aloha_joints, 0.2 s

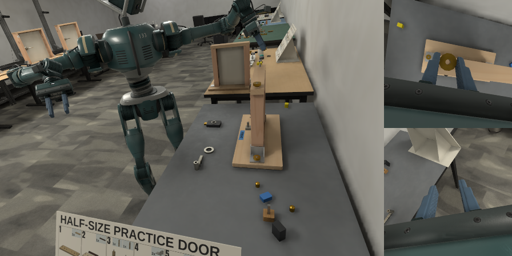R joints 66 76 -60 124 50 -59 50, 524 -309 1116, 81 7 -58, 9 -100 0, 38. L joints 78 94 -57 105 73 -97 63, 387 567 1154, 29 34 -89, 82 -57 5, 28. Torso joints 448. Base. Camera 1360 -29 1378, -86 18 -48, 28 95 -14
[1.361, 1.635, -0.992, 1.835, 1.273, -1.688, 1.104, 0.26, 1.149, 1.330, -1.054, 2.169, 0.868, -1.022, 0.868, 0.35, 0.448, 0.000, 0.000, 0.000]

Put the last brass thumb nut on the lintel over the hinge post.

[1.404, 1.659, -1.117, 1.959, 1.198, -1.663, 1.224, 0.00, 1.151, 1.331, -1.053, 2.170, 0.870, -1.023, 0.867, 0.35, 0.447, 0.000, 0.000, 0.000]
